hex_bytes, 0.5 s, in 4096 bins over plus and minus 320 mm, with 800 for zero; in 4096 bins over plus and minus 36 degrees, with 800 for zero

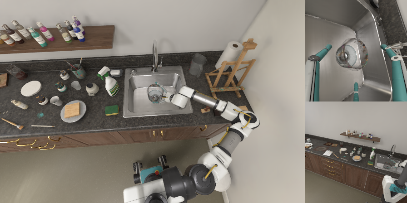R 59 883 566, -40 66 64, 56 -37 74, 175, tips 0 -96 200, 84 49 200, -83 48 200. Base. Camera 1776, 0 88 48, 100 0 0

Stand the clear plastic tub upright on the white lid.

7EC7F18B9800800800000800800800800800800800800800800800800
